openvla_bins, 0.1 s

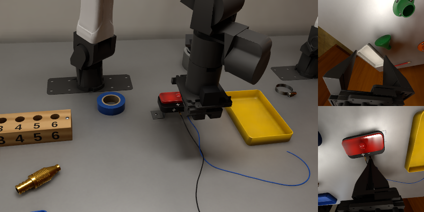R 58 10 672, -7 79 61, 97 -8 22, 1. L 500 -27 630, -5 96 27, 70 -16 70, 75. Camera 453, 8 -79 -60

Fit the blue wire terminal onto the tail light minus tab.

128 128 128 126 128 128 0 128 128 128 128 128 128 255
